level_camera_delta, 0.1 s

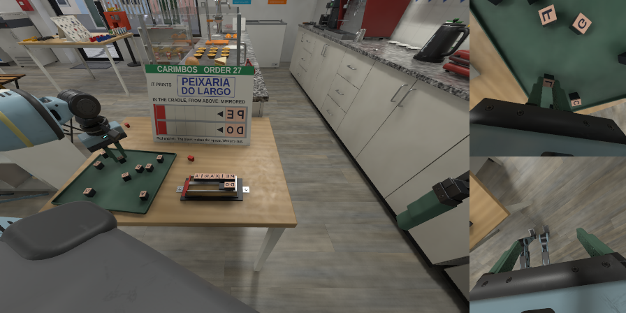R 308 229 71, 0 100 0, 91 0 -41, 110. L -429 414 409, 0 100 1, -66 0 -75, 20. Base. Camera 444, 0 71 70, 100 0 0

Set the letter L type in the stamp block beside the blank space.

R500500500 L500500500500500500494 B500500500
